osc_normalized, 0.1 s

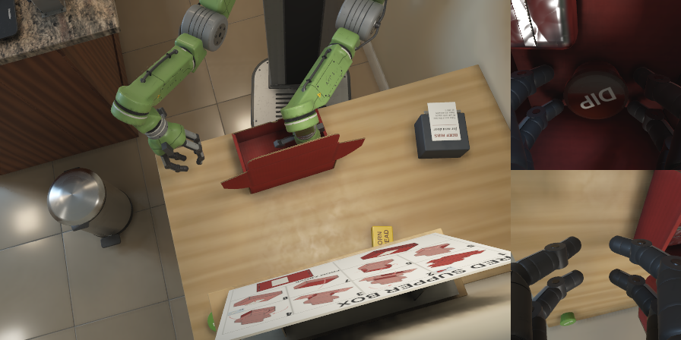R 531 -322 131, 21 34 -92, -36 90 25, 25, tips 18 -21 147, 18 20 146, -18 21 147, -18 -21 146. L 459 9 21, -5 15 -99, -95 -30 0, 72, tips 19 42 146, 18 -47 147, -18 -41 147, -18 41 147. Base. Camera 903 -55 1253, -29 -8 -95, -1 100 -8

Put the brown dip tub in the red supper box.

[0.000, 0.002, 0.001, 0.000, 0.000, 0.000, 0.61, 0.000, 0.000, 0.000, 0.000, 0.000, 0.000, 0.000, 0.000, 0.000, 0.000, 0.000, 0.000, 0.032, 0.008, 0.013, -0.016, -0.122, -0.004, -0.07, 0.000, 0.000, 0.000, 0.000, 0.010, 0.000, 0.000, 0.000, 0.000, 0.000, 0.000, 0.000, 0.000, 0.000, 0.000]
